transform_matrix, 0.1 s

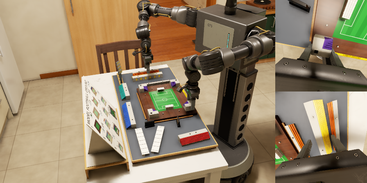R 331 -440 108, 0 0 -100, -40 -92 0, 64. L 365 48 92, 0 0 -100, -39 -92 0, 54. Base. Camera 1322 992 1090, -44 -70 -56, -82 56 -6
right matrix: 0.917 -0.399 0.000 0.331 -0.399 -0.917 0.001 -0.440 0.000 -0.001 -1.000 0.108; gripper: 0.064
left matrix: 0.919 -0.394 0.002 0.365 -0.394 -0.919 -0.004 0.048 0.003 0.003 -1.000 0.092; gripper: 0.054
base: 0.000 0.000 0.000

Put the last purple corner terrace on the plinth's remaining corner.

right matrix: 0.917 -0.399 0.000 0.331 -0.399 -0.917 0.000 -0.440 0.000 0.000 -1.000 0.108
left matrix: 0.919 -0.393 0.003 0.363 -0.393 -0.919 -0.006 0.048 0.005 0.004 -1.000 0.088; gripper: 0.044
